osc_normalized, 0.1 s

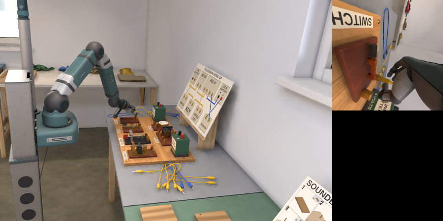R 579 337 69, 84 -9 -53, 11 99 1, 12, tips 17 28 107, 18 66 108, 6 43 73. Base. Camera -14 -1443 755, 39 86 -33, 92 -39 7

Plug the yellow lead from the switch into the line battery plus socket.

[-0.052, 0.017, 0.067, 0.012, 0.009, 0.016, 0.76, 0.000, 0.000, 0.000, 0.000, 0.000, 0.000, 0.000, 0.000, 0.000, 0.000, 0.000, 0.000]
